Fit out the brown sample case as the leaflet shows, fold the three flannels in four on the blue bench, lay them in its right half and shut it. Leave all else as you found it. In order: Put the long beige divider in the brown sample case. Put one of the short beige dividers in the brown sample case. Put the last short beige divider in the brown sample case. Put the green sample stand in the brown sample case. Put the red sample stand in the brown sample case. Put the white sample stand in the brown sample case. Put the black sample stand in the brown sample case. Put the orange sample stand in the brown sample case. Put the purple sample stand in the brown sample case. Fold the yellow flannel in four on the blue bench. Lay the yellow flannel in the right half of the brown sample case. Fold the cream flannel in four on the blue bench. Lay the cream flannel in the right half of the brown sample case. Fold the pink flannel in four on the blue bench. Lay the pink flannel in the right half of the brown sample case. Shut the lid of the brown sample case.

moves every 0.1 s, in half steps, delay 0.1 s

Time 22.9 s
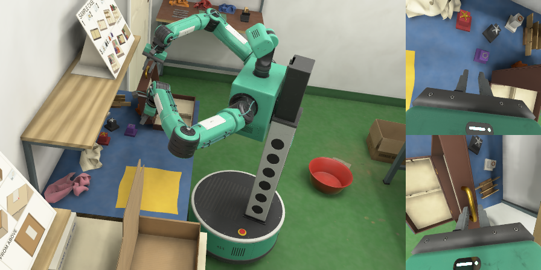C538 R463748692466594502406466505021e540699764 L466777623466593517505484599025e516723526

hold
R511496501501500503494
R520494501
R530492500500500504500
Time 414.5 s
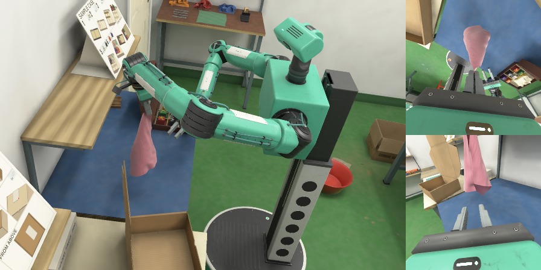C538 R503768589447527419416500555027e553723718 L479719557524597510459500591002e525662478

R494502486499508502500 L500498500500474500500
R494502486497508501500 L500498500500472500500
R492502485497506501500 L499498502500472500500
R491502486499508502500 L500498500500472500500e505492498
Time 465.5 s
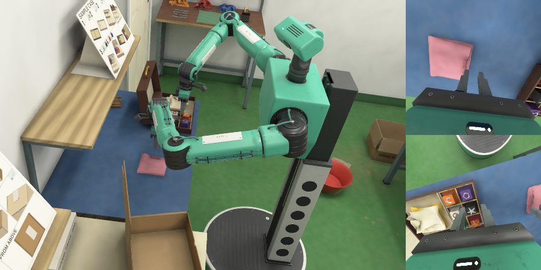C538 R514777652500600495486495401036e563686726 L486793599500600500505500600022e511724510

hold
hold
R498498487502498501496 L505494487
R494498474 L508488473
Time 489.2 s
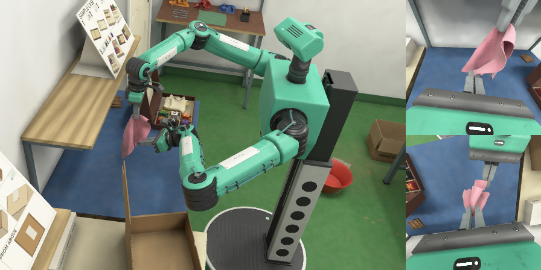C538 R466735574500600499495499400007e520674649 L473759560416548526529500596002e530713456

R504508530493502501500e503504533 L502480496498498495500
R504508527493500501500 L503482499498498495500
R505504521 L503486499
R505502516498500499500 L502488501499498497500
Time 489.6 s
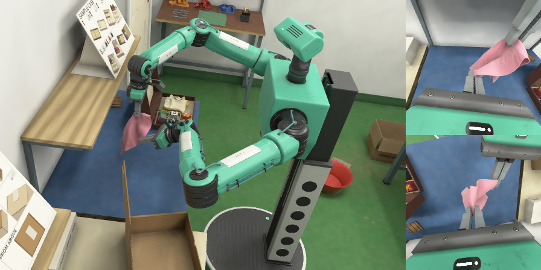C538 R467737580500600494495494400007e521674658 L473755559418552524528500596002e530709456

R504500509498500499500
hold
hold
hold
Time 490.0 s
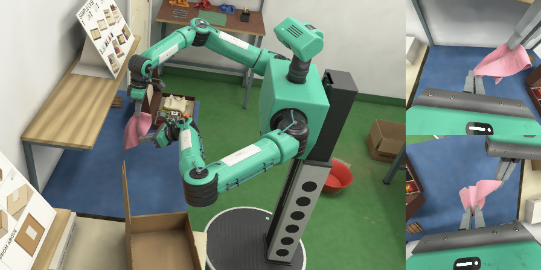C538 R467738581500600493495493400007e521675661 L473754559418553523527500596002e530708456

R503496506499502502520 L503496499499500497500
R506494510497504501500 L503494499e497486505
R509490514496506500500 L502490501498498495500e494482506
R509490516494506499500 L504488502498496492500
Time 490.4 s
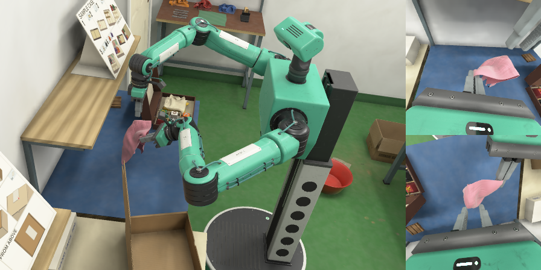C538 R468737582500600491492491401027e522674663 L473753559419555523527500596002e529706456

R513490518491508500500 L504486500498496492500
R514490521491510500500 L503486499498496492500
R514490521494510499500 L503484499498496492500
R513492518494508499500 L503484499496496491500
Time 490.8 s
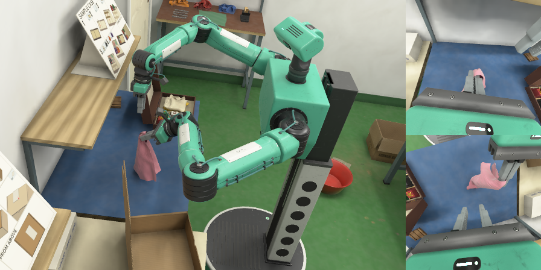C538 R470735586500599486486486402027e523674670 L473751559422560519524500597002e528703457

R513494518491508500500 L504484500496496491500
R515494519491508500500 L504484500498496492500
R516494520492510498500 L504486500498496492500
R515494519494510499500 L503486499499496490500
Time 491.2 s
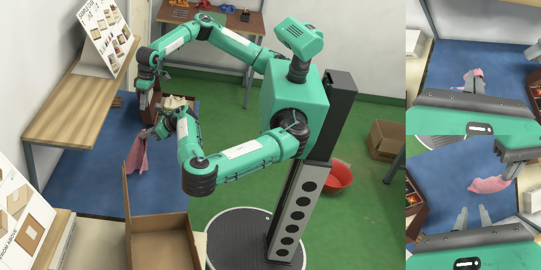C538 R472734590499598480479480404027e526674678 L473748558426566516521500598002e527699459

R515496519494510499500 L503484499499496490500
R516498520493512496500 L503484499499496490500
R518500521493516487500 L503484499497494489500
R520500522494522481500 L504484500498490487500
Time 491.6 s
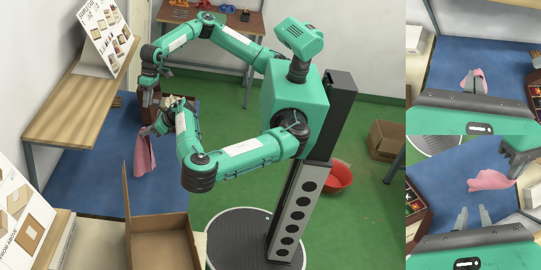C538 R476734594501597475469477408027e528676684 L474745558431571512518500598002e527696460

R520502522496524478500 L504484500498490487500e490476519
R522502523497526476500 L504484500498490487500e491478518
R523502521497526476500e505504512 L504482500500490487500
R524504519496526478500e506506514 L504482502500490487500
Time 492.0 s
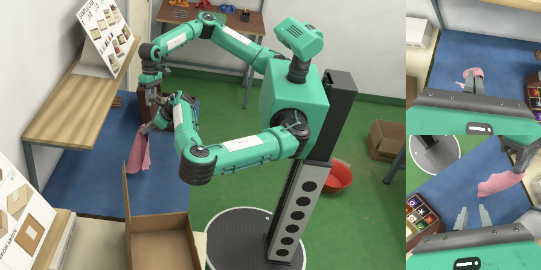C538 R479735598511595472451481415027e529677687 L474742558437577507511500599002e525692463

R524504519498524478500 L502482501498490487500
R524506519496524478500 L504484502498490487500
R522506519496526478500 L504482500499490486500
R523506517496526478500 L506482501499490486500
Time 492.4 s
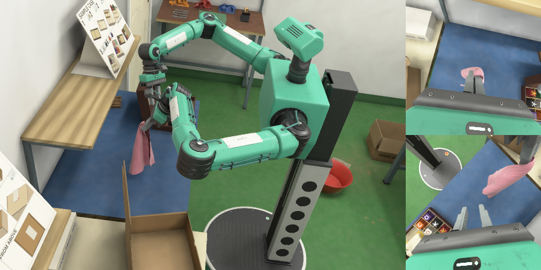C538 R483736602521592467433489426027e531678691 L474739558445583502504500600002e524690466

R523506512496524478500 L504482500498490487500
R522508510496524478500 L504482500499490488500
R520508506491526484500 L504482500501488485500
R519510503484528491500 L505484498502484483500
